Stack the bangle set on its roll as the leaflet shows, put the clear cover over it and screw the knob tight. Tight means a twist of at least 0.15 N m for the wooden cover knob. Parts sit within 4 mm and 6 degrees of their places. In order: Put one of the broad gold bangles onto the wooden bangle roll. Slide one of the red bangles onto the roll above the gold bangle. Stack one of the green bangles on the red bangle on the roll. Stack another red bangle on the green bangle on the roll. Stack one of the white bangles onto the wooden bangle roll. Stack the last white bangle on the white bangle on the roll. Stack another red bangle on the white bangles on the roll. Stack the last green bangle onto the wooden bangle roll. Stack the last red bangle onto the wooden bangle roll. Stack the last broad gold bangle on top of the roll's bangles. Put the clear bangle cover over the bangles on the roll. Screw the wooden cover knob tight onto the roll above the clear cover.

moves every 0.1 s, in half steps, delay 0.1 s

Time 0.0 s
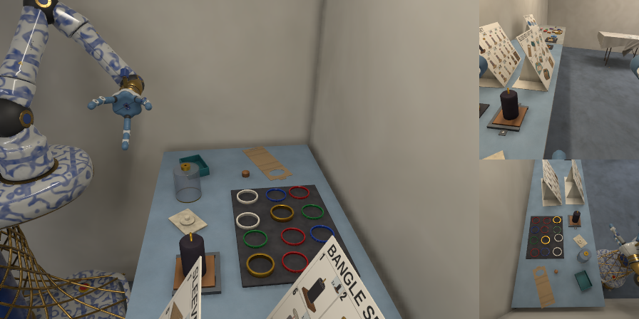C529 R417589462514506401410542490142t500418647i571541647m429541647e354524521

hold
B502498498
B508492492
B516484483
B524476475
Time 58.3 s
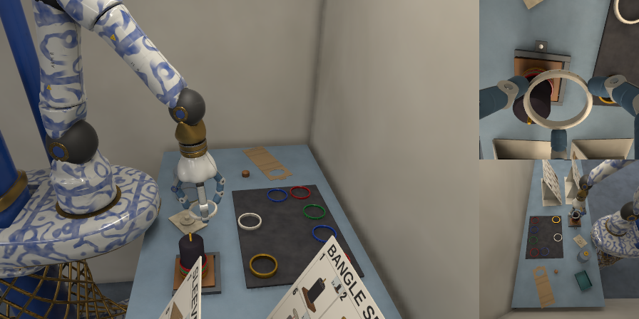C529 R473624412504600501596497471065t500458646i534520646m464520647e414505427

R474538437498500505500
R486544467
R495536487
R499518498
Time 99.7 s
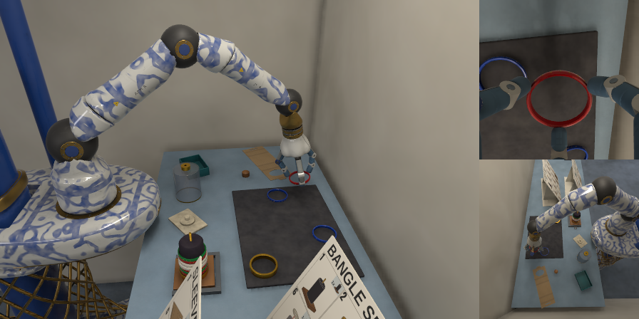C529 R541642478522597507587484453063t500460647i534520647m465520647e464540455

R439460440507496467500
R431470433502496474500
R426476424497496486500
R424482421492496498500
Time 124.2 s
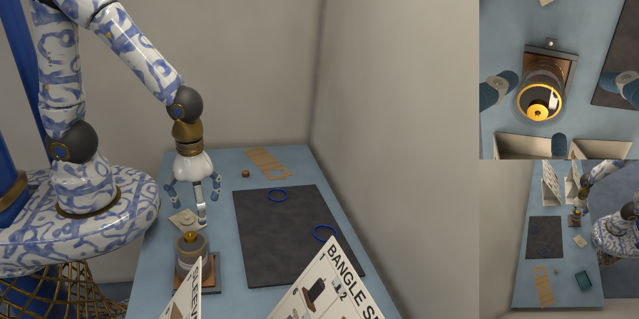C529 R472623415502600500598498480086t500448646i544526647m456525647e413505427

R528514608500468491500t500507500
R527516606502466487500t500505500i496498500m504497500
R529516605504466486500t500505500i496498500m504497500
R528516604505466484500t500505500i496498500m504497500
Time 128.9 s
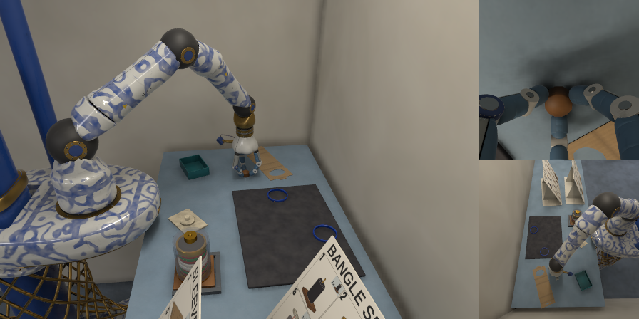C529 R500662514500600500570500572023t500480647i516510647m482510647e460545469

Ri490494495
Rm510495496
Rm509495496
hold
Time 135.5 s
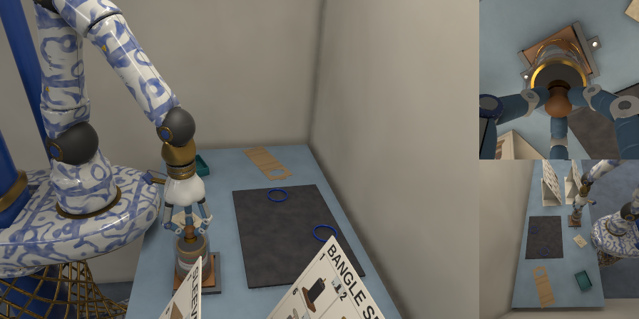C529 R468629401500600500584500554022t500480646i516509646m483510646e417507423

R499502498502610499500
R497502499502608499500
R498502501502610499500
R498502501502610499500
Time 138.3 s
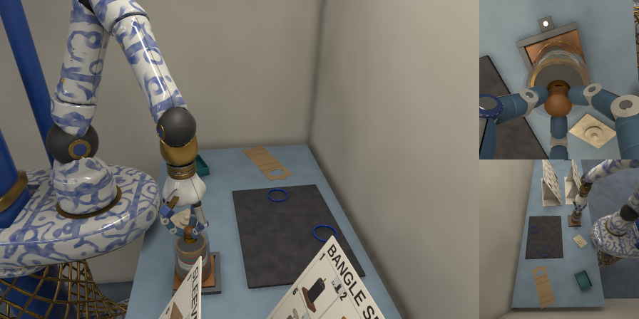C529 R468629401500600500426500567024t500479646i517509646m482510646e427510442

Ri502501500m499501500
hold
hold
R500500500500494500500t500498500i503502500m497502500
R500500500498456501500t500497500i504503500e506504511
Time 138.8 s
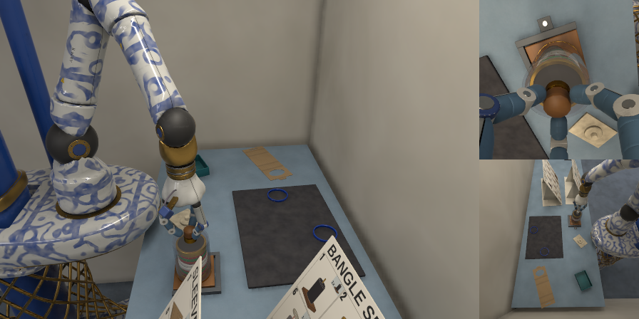C529 R468629401500600500426500567028t500477646i519510646m481511646e427510442

R500500500498412501500i503503501m497502501e502502504
R501500502498392501500i502502501
R500500500500388500500
R499500498500388500500
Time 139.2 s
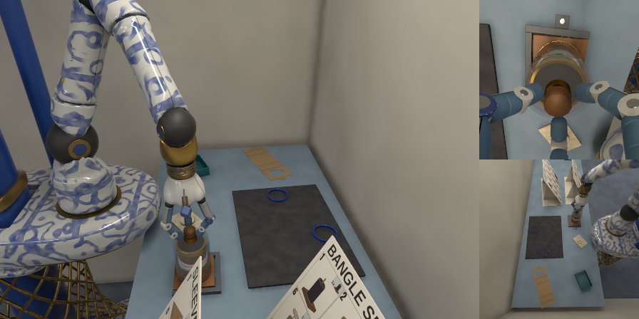C529 R468630401500600500402500522035t500474646i522513647m478513647e427510441

R502500499498388501500
R501500502498388501500
R500498500501388502500
R500498500501388502500
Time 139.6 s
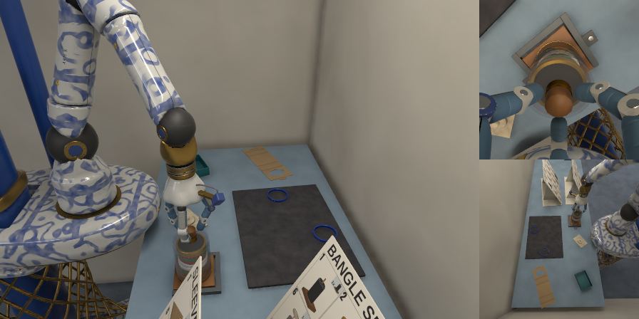C529 R468630401500600500418500443036t500474646i522513647m477513647e423508435

R502500499498388501500
R500500500498388501500
R500500500500390500500
R500500500500390500500
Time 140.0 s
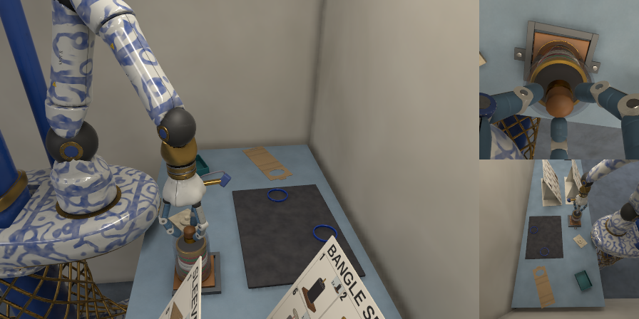C529 R468629401500600500496500400036t500474646i522513647m477513647e421507430

R500500500498388501500
R500500500499388503500
R500500500499386503500
R500500500498388501500
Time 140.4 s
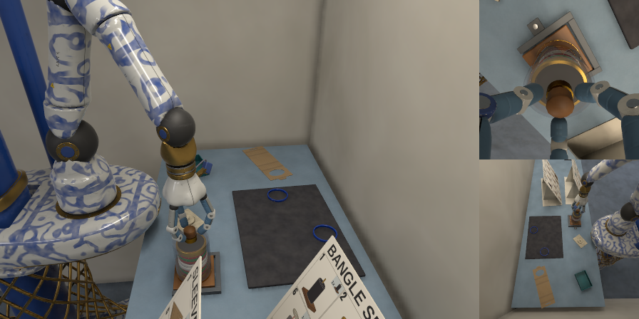C529 R468629401500600500562500422036t500474646i522513647m477513647e421507429

R500498500500388500500
R500498500501390502500
R500500500498388501500
R500500500498388501500
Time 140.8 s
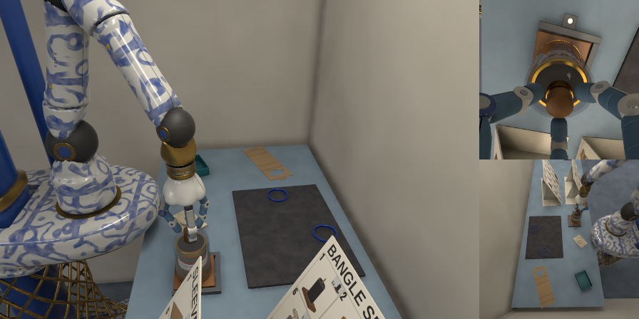C529 R468629401500600500600500492036t500474646i522513647m477513647e420507427

R500500500498388501500
R500500500498388501500
R500500500498388501500
R500500500498388501500
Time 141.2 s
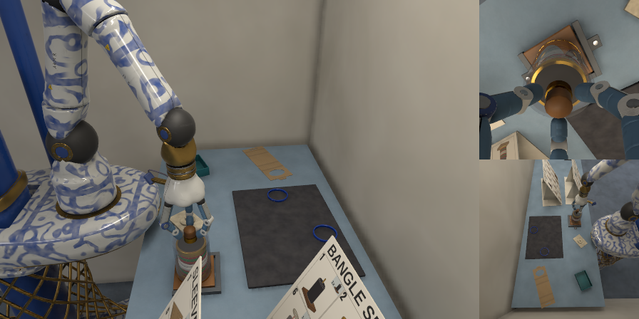C529 R468629401500600500574500567036t500474646i522513647m477513647e419507426

R500500500498388501500t500502501i499499500m501499500
R500498500498388501500t500502499i496497498m504498498
R500498500499388503500t500501500i499499500m501499500
R500500500499388503500
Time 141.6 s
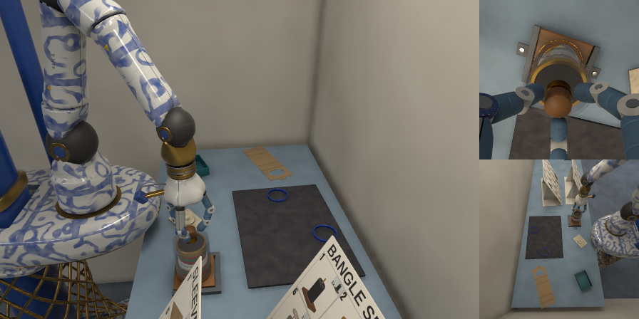C529 R468629401500600500491500600031t500476646i520512646m479512646e418507425

R500500500500396500500
R500500500500434500500
hold
R500500500500496500500
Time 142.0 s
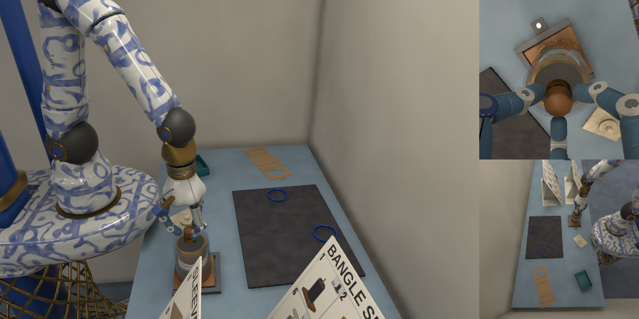C529 R468629401500600500436500577033t500475646i521512647m478512647e418507424

hold
hold
Rt500502500i497499500m503499500
Rt500505500i495498500m505498500
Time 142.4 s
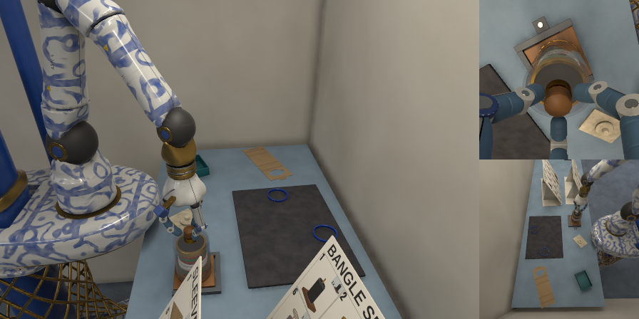C529 R468629401500600500436500577032t500476646i521512647m479512647e418507424

Ri495497500m505498500
Rt500505500i495497500m505497500
Rt500499500i499499500m505497500
Rt500503499i496498498m503498498
Rt500507497i492495496m507496496
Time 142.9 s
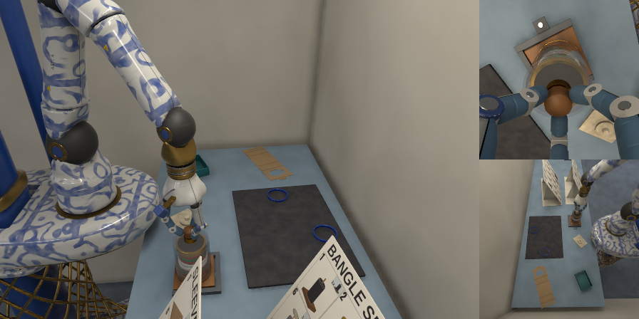C529 R468629401500600500436500577025t500478647i517510647m483510648e418507424

Rt500508497i491495496
R500500500500508500500m507496496
R500500500500546500500i492495496
R500500500502586499500m507495496
R500500500502608499500i491495495m508495496
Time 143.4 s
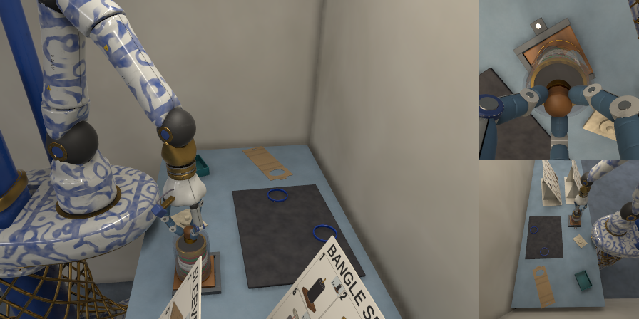C529 R468629401500600500454500589023t500479647i517510647m484510646e418507424

R500498500500612500500t500508497i490494495m509494496
R500498500500612500500t500509496i490494495m510494495
R499500498502612499500m511494495
R499500498502612499500i490493495
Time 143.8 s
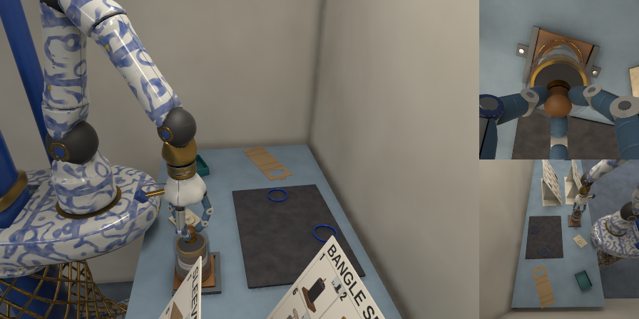C529 R468629401500600500524500597022t500480646i516510646m484509646e419507425

R498498501502612499500
R498498501502612499500
R500500500502612499500e505500513
R500500500500612500500
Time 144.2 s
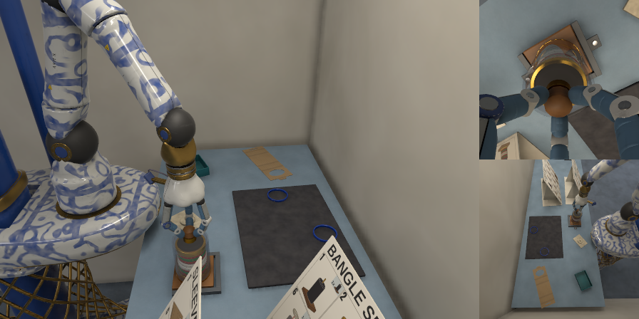C529 R468629401500600500587500550022t500480646i517510647m484510646e419507426

R500498500500612500500
R500498500502614499500
R500500500502612499500
R500500500502612499500
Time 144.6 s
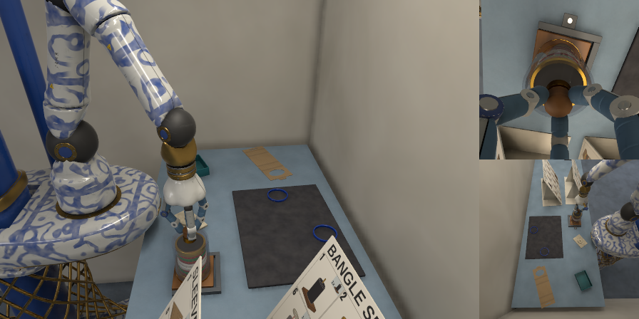C529 R468630401500600500595500470022t500480646i517509647m484510646e420507428

R500498500499612498500i488494495m510492495
R500498500499612498500
R500500500502612499500
R500500500502612499500
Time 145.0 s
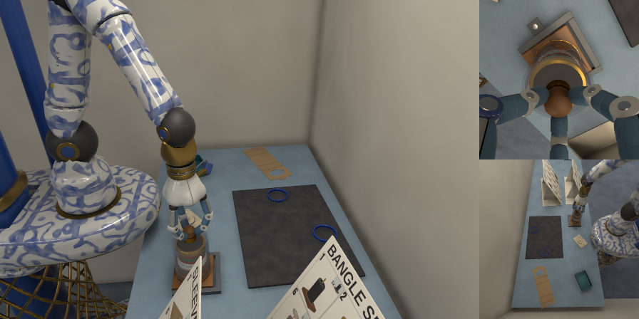C529 R468630401500600500543500410022t500480646i516510647m484509647e421507430

R500498500502612499500
R500498500499612498500
R501500502499612498500i490493494m511494494
R501500502502614499500
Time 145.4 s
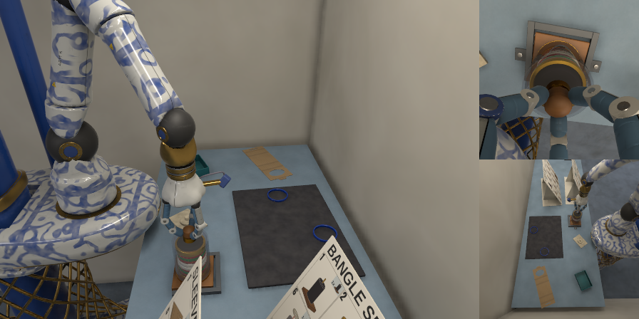C529 R468630400500600500464500407022t500480646i516510647m483509647e422507431

R500500500502614499500
R502498499500612500500
R502498499499612498500
R500500500499610498500e515506531
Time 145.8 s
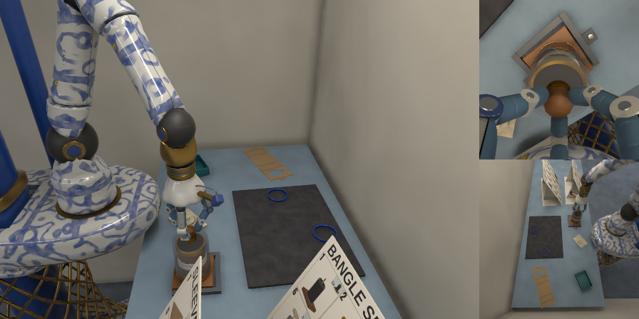C529 R468630401500600500404500473022t500480646i516510647m484510646e424508436

R497498499502612499500
R497500499502612499500e527516549
R499500498500604500500t500506497i492495496m508495496e542530575
R500498500498566501500t500502499i497498499m503498499
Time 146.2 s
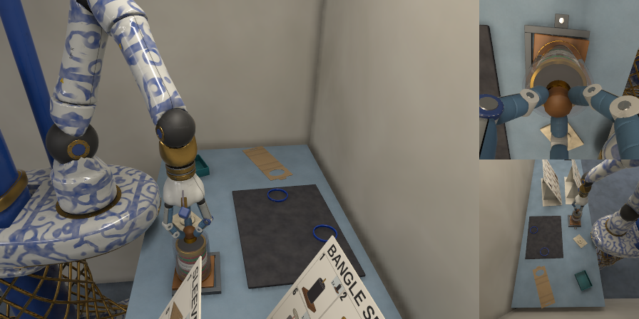C529 R468630401500600501410500543022t500480646i516509646m484509646e428510442

Rt500499500i501500500m500501500
R498498496500504500500t500499500i501501500m499501500e504504507
Rt500498500i502501500m499501500
Rt500498500i503502500m499500499
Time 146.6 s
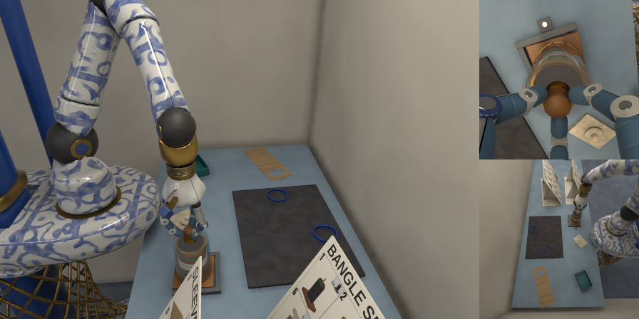C529 R468629400500600500426500568026t500478646i517510647m481511647e432514450

R500500500t500498500m499501499
Rt500499500
R500500500500492500500t500499500i502501500m498501500
R500500500500454500500t500498500i503502500m497501500e498498496
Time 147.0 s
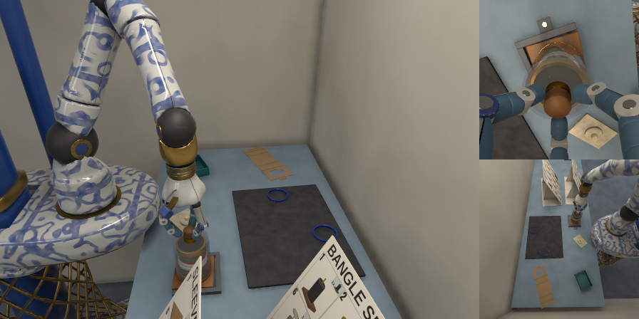C529 R468630401500600500426500567030t500476646i520512647m480512646e432513450

R500500500500414500500
R501500502501394502500m498501500
R499500498498390501500
R500500500498390501500
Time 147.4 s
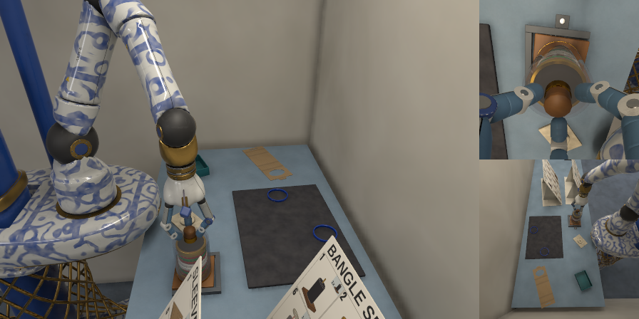C529 R468630401500600500402500522035t500474646i522513647m478513646e430511446

R501498502500390500500
R502498499500392500500
R502500499500390500500
R500500500499390503500
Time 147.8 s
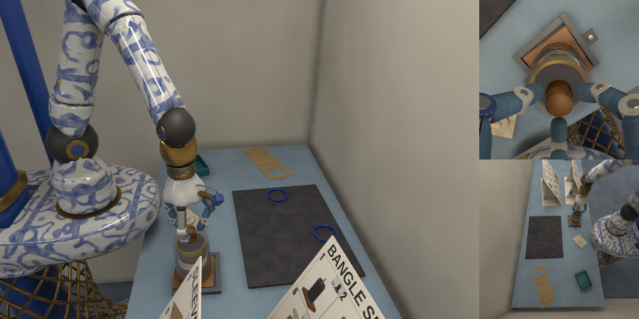C529 R468630401500600500416500445036t500474646i523513647m477513646e425509438

R500500500498390501500
R500500500500390500500
R500498500500390500500
R500498500499390503500
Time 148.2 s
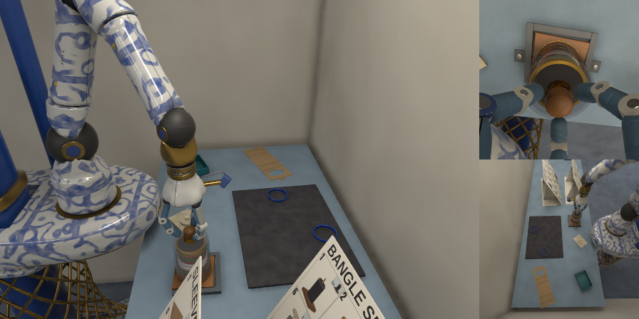C529 R468630401501600500492500400036t500474646i523513647m477513646e422507432

R500500500499390503500
R500500500498390501500
R500500500500390500500
R498500501500390500500
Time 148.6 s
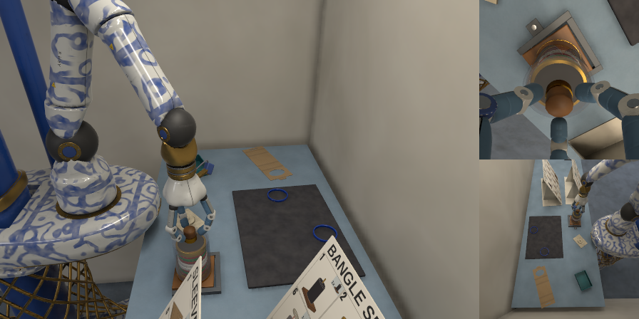C529 R468630400500600500559500419036t500474646i523513647m477513646e421507430

R500500500498390501500
R500500500498390501500
R500500500499390503500
R500500500499390503500
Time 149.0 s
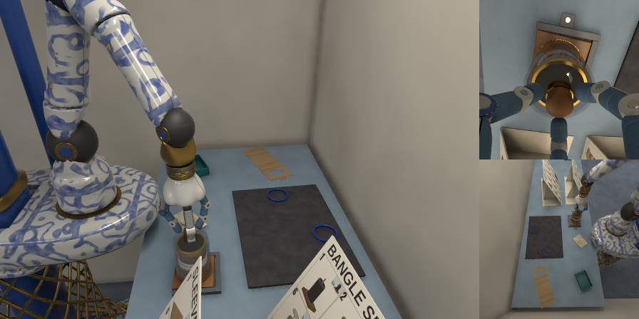C529 R468630401501600500600499496036t500474646i523513647m477513646e420507428

R500500500498390501500
R500498500500390500500
R500498500498390501500
R500500500498390501500
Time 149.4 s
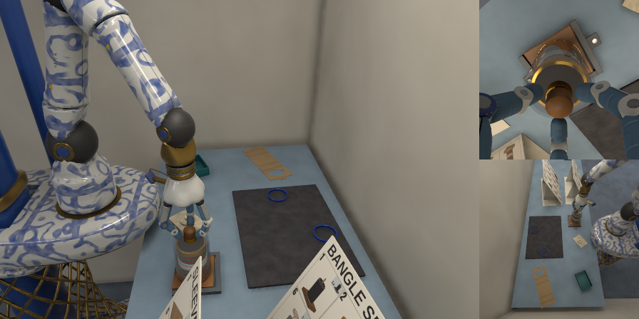C529 R468629401500600500572500569036t500474646i523513647m477513646e419507426

R500500500498390501500t500502500i499499500m502499500
R500500500498392501500t500503499i496497499m503498499
R500500500498388501500t500501500i499499500m501500500
R500500500498390501500t500502499i497498499m503499499
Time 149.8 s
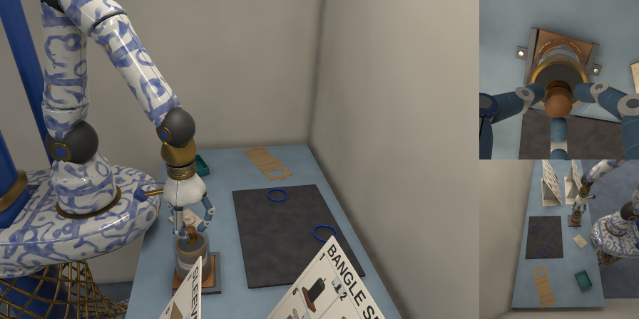C529 R468630401500600500500500600032t500476646i521512646m479512646e419507425

R500500500500396500500t500499501i501501501m500500501
R500500500500434500500
hold
hold
